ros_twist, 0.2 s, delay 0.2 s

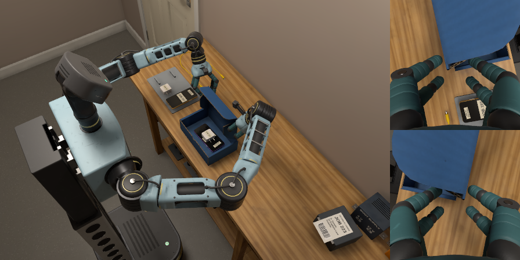R 551 -108 174, -5 47 -88, 97 22 7, 36, tips 18 -26 131, 19 26 131, -19 25 131, -19 -26 131. L 553 121 173, -4 -48 -88, -97 22 -7, 36, tips 18 27 130, 19 -26 131, -19 -26 131, -19 26 131. Base. Camera 26 -693 1252, 28 50 -82, 85 -53 -3

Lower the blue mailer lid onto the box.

right_twist: {linear: {x: 0.000, y: 0.000, z: 0.000}, angular: {x: 0.00, y: 0.00, z: 0.00}}
right_gripper: {position: 0.035}
right_thumb: {thumb_x: -0.001, thumb_y: -0.002, thumb_z: 0.005}
right_index: {index_x: 0.000, index_y: 0.000, index_z: 0.000}
right_middle: {middle_x: 0.000, middle_y: 0.000, middle_z: 0.000}
right_ring: {ring_x: 0.000, ring_y: 0.000, ring_z: 0.000}
left_twist: {linear: {x: 0.000, y: 0.000, z: 0.000}, angular: {x: 0.00, y: 0.00, z: 0.00}}
left_gripper: {position: 0.036}
left_thumb: {thumb_x: 0.000, thumb_y: 0.000, thumb_z: 0.000}
left_index: {index_x: 0.000, index_y: 0.000, index_z: 0.000}
left_middle: {middle_x: 0.000, middle_y: 0.000, middle_z: 0.000}
left_ring: {ring_x: 0.000, ring_y: 0.000, ring_z: 0.000}
cmd_vel: {linear: {x: 0.000, y: 0.000}, angular: {z: 0.00}}
